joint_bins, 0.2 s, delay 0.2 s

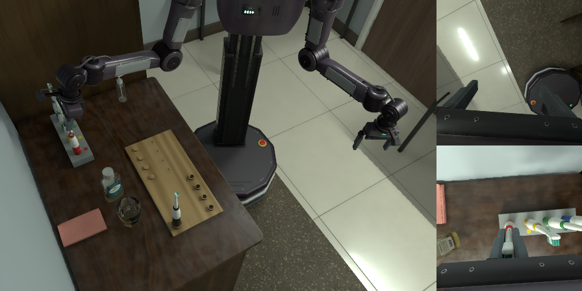R joints 8 14 55 91 -11 -91 15, 358 -645 193, 13 -24 -96, -87 -49 0, 11. L joints 0 0 37 96 1 -97 -38, 375 456 106, 0 0 -100, 0 -100 0, 110. Torso joints 843. Base. Camera 1217 -239 1256, -59 8 -80, 4 100 7

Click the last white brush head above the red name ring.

128 128 128 128 128 128 128 1 128 128 128 128 128 128 128 255 128 128 128 128
